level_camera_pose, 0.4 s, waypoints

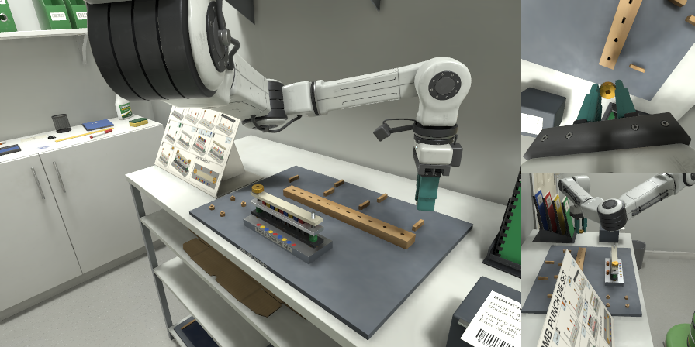R 296 321 558, 1 100 0, 31 -1 95, 26. Base. Camera 443, -3 40 92, 100 7 0
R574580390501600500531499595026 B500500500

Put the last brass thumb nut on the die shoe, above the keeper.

R561570390500600500466500594000
